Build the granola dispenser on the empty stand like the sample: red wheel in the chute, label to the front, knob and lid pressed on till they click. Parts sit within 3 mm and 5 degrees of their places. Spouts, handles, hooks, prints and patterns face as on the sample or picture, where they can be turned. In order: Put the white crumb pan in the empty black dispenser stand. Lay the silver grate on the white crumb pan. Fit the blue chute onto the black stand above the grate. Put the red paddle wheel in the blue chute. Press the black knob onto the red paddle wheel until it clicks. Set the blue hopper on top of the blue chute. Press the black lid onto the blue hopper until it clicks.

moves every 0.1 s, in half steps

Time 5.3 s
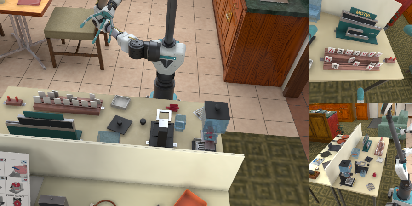C546 R428746613462547420411505546175t500404700i583548700m417548700e422779717

R503498502
R502494504
R504484505e484496491
R504468508497500500500e476482489
R506454509e469464488
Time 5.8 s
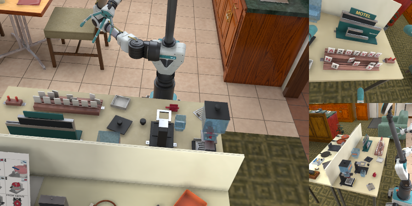C546 R428744613462547420411505546175t500404700i583548700m417548700e421778716

R504440511e470448492
R505432506e474434495
R503434502e477436497
R503438502e480440500
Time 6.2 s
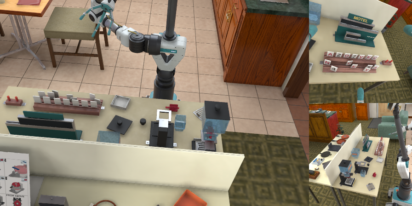C546 R428734614462546420411506546175t500404700i583548700m417548700e417766716

R503442502e482446501
R503446502e483450502
R503446500e484448501
R503448500e486450502
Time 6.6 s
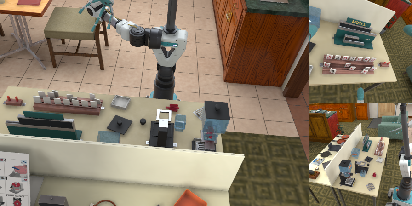C546 R428725615462546420411506546175t500404700i583548700m417548700e415756716

R503446500e486450502
R504448498e486452502
R504448501e487452500
R504448501e487452500
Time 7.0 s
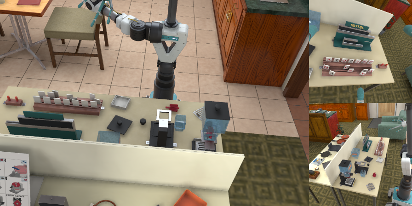C546 R428716614462546420411506546175t500404700i583548700m417548700e413745717

R503448500e487452500
R504446498e487448500
R504442495e487444497
R504444495e487444497
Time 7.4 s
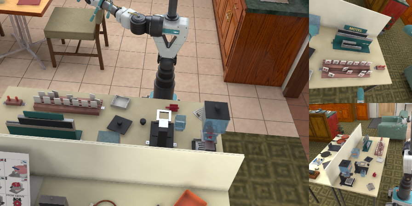C546 R428708614462546420411506546175t500404700i583548700m417548700e412735718

R504452495502500501500e485452496
R504466495e486466495
R502480497e489484491
hold
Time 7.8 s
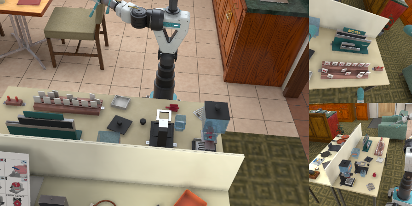C546 R428701613461546420411505546175t500404700i583548700m417548700e410727717

hold
hold
R504494501
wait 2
R525510481502492494500t500504500i496498500m504498500
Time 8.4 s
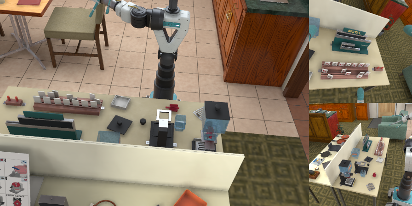C546 R428701613462546420411505546175t500404700i583548700m417548700e410727717

R546524460507484488500t500510500i492495500m508495500
R569542437510478480500t500512500i490494500m510494500
R580550422511474476500t500511500i490495500m510495500
R585558419512474471500t500511500i490495500m510495500
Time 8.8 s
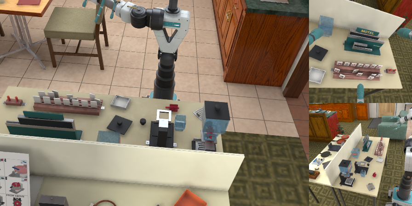C546 R437708605475553419408511537153t500417700i572541700m428541700e406724710

R586560417512474469500t500511500i491495500m509495500
R586562417511476466500t500511500i491494500m509494500
R586564417510478465500t500511500i491494500m509494500
R583564418508480460500t500510500i490494500m509494500
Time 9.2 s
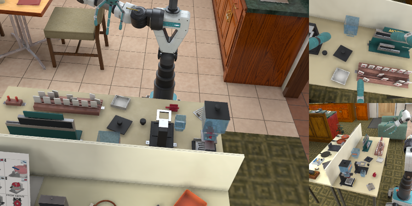C546 R452720591497561421407527525124t500432700i560534700m440534700e401724697

R583566418506484459500t500508500i489494500m511494500
R584566416506486459500t500501500i499500500m501500500
R586566417506490459500t500502500i497498500m503499500
R577558426506492462500t500500499i502501500m499501500
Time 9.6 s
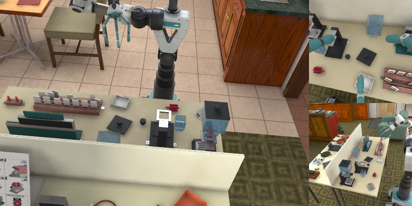C546 R466732577518563424414548519110t500438700i553531700m447531700e396732680

R565546439504496468500t500501500
R544526463503498480500
R526510482
hold
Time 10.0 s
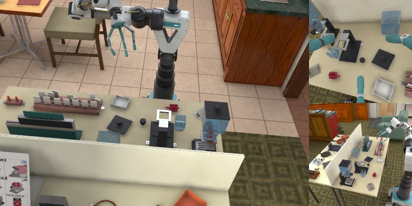C546 R475739569529561426422559519109t500439700i553531700m448531700e394738671

hold
hold
hold
hold
R501524506502492504500t500505500i496498500m504497500e512448593
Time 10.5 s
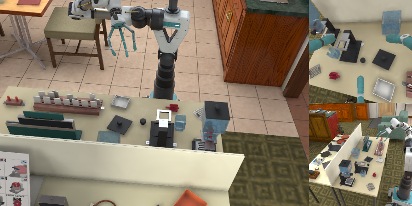C546 R475739569529561426422559518109t500439700i553531700m448531700e394738670

R493552512504484505500t500511500i491495500m509495500e527424639
R481582521508478506500t500511500i490494500m510494500
R478598526508472506500t500512500i490494500m510494500
R472612524508470506500t500512500i490494500m510494500
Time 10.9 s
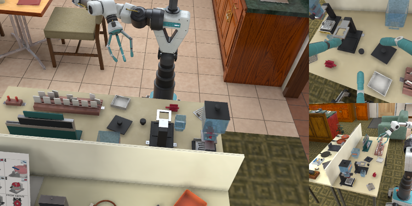C546 R473751572534565432418556512084t500452700i543525700m458524700e399727691

R472618524510468507500t500512500i490494500m510494500
R472618527510468507500t500512500i489494500m511494500
R474618528508468509500t500512500i489494500m511494500
R473620525510468510500t500513500i489494500m511494500
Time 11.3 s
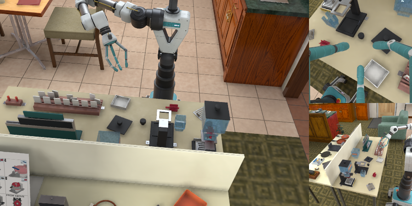C546 R467774577544570444415552497049t500470700i528516700m473516700e402726700

R474620528510466510500t500513500i489494500m511493500
R474622528510466510500t500511500i489494500m511493500
R474622528511468509500t500506500i495497500m505497500
R477620527510468510500t500503500i495497500m504498500
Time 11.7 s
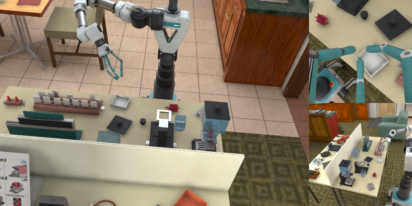C546 R463792582550574455414549485024t500483700i517510700m484509700e401728699

R477618527510468510500t500505498i494496498m506497498
R475618526510468510500t500501500i498499500m502499500
R476618525510468510500i499500500
R485604519508474509500i501501501
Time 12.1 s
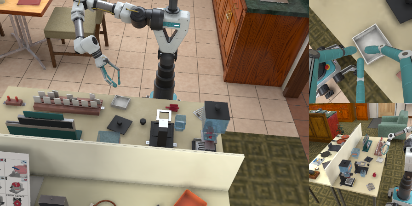C546 R459815588553580471416545470018t500484700i513508699m487508700e398732693

R499586512505480506500
R505554506
hold
R503506502502500501500
